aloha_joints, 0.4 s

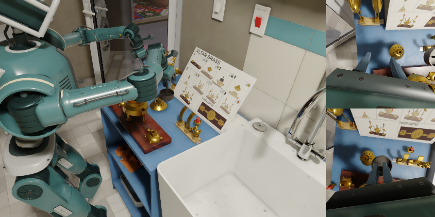R joints 95 2 -96 72 -98 68 38, 548 100 198, 32 22 -92, 57 -82 1, 13. L joints 65 61 -57 107 -112 89 40, 507 311 194, 34 0 -94, -1 -100 0, 55. Torso joints 427. Base. Camera 216 -840 786, 26 77 -59, 95 -31 2
[1.128, 1.058, -0.990, 1.871, -1.955, 1.546, 0.701, 0.50, 1.658, 0.034, -1.673, 1.262, -1.705, 1.185, 0.665, 0.12, 0.427, 0.000, 0.000, 0.000]

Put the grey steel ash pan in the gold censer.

[1.090, 0.850, -1.078, 1.801, -2.104, 1.527, 0.823, 0.50, 1.768, 0.128, -1.600, 1.618, -1.656, 1.281, 0.813, 0.00, 0.427, 0.000, 0.000, 0.000]
